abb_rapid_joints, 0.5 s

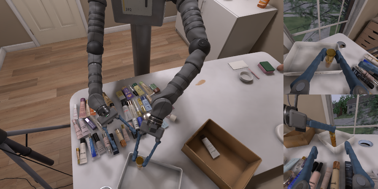R joints 45 -1 -32 39 -84 36 -99, 775 73 99, 60 77 -21, 79 -62 0, 100. L joints 69 24 -88 54 40 -24 -123, 863 169 132, 84 -22 -50, -26 -97 -1, 31. Camera 1012 218 818, -57 -13 -81, -20 98 -2
T_ROB_R: MoveAbsJ [45.2,-0.8,-32.2,38.6,-83.8,36.0,-98.7], vmax, fine, tool0;
T_ROB_R: g_MoveTo 100.3;
T_ROB_L: MoveAbsJ [69.3,24.0,-87.7,53.7,39.6,-23.6,-123.5], vmax, fine, tool0;
T_ROB_L: g_MoveTo 31.1;

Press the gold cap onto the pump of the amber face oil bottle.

T_ROB_L: MoveAbsJ [68.9,23.7,-87.6,53.1,39.1,-23.1,-123.5], vmax, fine, tool0;
T_ROB_L: g_MoveTo 0.7;
